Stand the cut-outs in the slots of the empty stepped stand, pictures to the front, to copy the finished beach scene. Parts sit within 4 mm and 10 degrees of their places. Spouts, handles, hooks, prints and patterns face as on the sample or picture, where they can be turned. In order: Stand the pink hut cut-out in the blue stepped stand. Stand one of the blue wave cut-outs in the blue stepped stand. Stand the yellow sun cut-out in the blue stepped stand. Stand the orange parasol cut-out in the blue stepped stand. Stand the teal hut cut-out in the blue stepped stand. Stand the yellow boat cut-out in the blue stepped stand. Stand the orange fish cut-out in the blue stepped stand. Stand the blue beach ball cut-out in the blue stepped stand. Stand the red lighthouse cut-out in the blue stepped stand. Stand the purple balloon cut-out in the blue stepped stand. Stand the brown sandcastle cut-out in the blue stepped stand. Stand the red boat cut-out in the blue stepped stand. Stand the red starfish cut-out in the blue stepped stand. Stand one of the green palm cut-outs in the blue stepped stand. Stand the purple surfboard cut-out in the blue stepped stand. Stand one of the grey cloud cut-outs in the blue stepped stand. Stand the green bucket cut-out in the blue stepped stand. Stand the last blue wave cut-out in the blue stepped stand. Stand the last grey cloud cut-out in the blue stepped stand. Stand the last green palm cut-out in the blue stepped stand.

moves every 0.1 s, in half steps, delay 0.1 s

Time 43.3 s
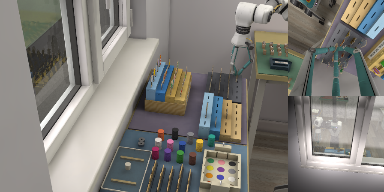C532 R604704622500600501402500522000t500492698i504503699m496503699e669643688

R450498367e398466426
R451506369e403472422
R453512370e407476417
R456522378e414486419
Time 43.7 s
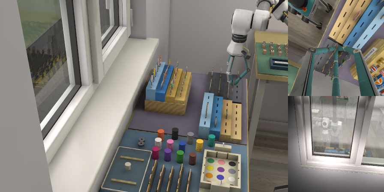C532 R595704600500600501402500522000t500492699i504503699m496503699e650635675

R460526391
R471530417
R481532443
R490528470
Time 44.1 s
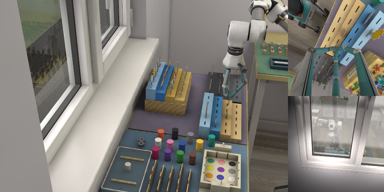C532 R588709582501600501402500522000t500492699i504503699m496503699e637633661

R496518487
R501506496
hold
hold
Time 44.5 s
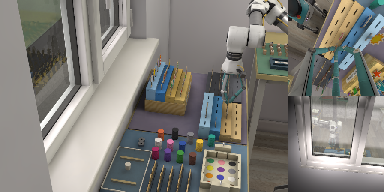C532 R587713580500600500402500522000t500492699i504503699m496503699e633634658

hold
R501502497
R499506498
R499512498
R499514498501500502500
